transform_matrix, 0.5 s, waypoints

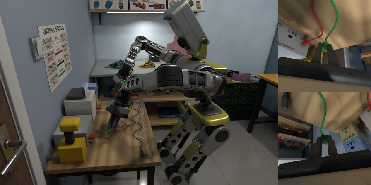R 465 -247 118, 32 -38 -87, 77 64 0, 16. L 526 172 82, 40 31 -86, -60 80 1, 16. Base. Camera 535 922 584, -18 -90 -39, -98 19 0
right matrix: -0.557 0.767 0.320 0.465 0.665 0.642 -0.382 -0.247 -0.498 0.000 -0.867 0.118; gripper: 0.016
left matrix: -0.693 -0.601 0.399 0.526 -0.517 0.799 0.305 0.172 -0.502 0.005 -0.865 0.082; gripper: 0.016
base: 0.000 0.000 0.000

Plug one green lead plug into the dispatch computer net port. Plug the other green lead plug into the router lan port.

right matrix: -0.826 0.299 0.478 0.518 0.259 0.954 -0.149 -0.252 -0.501 0.000 -0.866 0.131; gripper: 0.000
left matrix: -0.861 -0.110 0.496 0.555 -0.095 0.994 0.057 0.111 -0.499 0.002 -0.867 0.060; gripper: 0.000
